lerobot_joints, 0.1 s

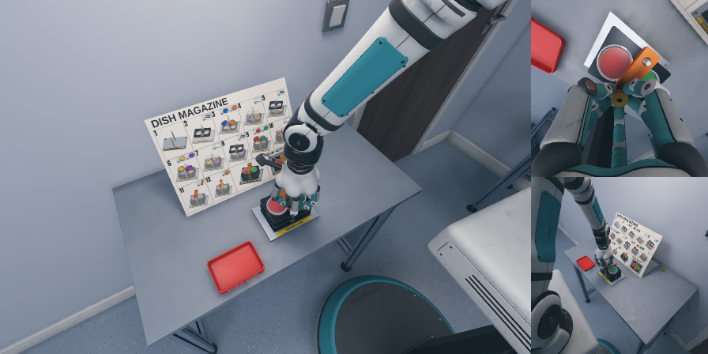R joints -42 39 113 0 28 146, 416 321 114, 0 0 -100, -23 -97 0, 26, tips 0 -22 147, 21 -6 147, 13 16 147, -12 16 147, -19 -7 147. Torso joints 805. Base. Camera 105 537 687, 57 -24 -78, -39 -92 0
{"j1.pos": -41.9, "j2.pos": 38.5, "j3.pos": 113.1, "j4.pos": -0.3, "j5.pos": 28.2, "j6.pos": 145.7, "grip.pos": 16, "thumb_x.pos": 0.0, "thumb_y.pos": -21.8, "thumb_z.pos": 146.6, "index_x.pos": 21.1, "index_y.pos": -6.1, "index_z.pos": 146.7, "middle_x.pos": 12.9, "middle_y.pos": 16.4, "middle_z.pos": 147.1, "ring_x.pos": -12.3, "ring_y.pos": 16.0, "ring_z.pos": 147.3, "little_x.pos": -19.3, "little_y.pos": -6.9, "little_z.pos": 146.9, "t1.pos": 804.9, "forward.pos": 0.0, "left.pos": 0.0, "turn_left.pos": 0.0}

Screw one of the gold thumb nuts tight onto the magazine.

{"j1.pos": -41.9, "j2.pos": 38.6, "j3.pos": 113.0, "j4.pos": -0.4, "j5.pos": 28.2, "j6.pos": 119.7, "grip.pos": 20, "thumb_x.pos": 0.0, "thumb_y.pos": -24.3, "thumb_z.pos": 146.7, "index_x.pos": 23.5, "index_y.pos": -8.0, "index_z.pos": 146.1, "middle_x.pos": 14.7, "middle_y.pos": 19.0, "middle_z.pos": 146.7, "ring_x.pos": -13.7, "ring_y.pos": 18.2, "ring_z.pos": 146.7, "little_x.pos": -21.7, "little_y.pos": -7.1, "little_z.pos": 146.4, "t1.pos": 805.0, "forward.pos": -0.1, "left.pos": -0.1, "turn_left.pos": 0.0}
